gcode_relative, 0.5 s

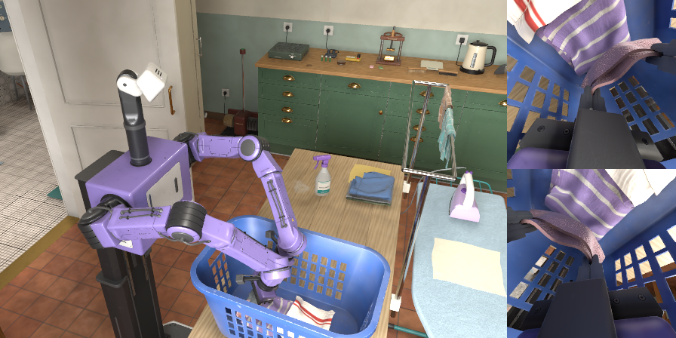R 461 -69 924, -40 5 -91, 60 -74 -31, 5. L 468 51 924, -40 -1 -92, -67 -67 30, 5. Base. Camera 826 -952 2032, -32 79 -53, 93 37 -1

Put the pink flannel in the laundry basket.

T1 G91 G1 X36.1 Y-1.7 Z-31.8 A0.2 B1.2 C0.1 S0.0
T2 G91 G1 X35.2 Y-1.6 Z-31.3 A0.1 B1.3 C0.4 S0.4
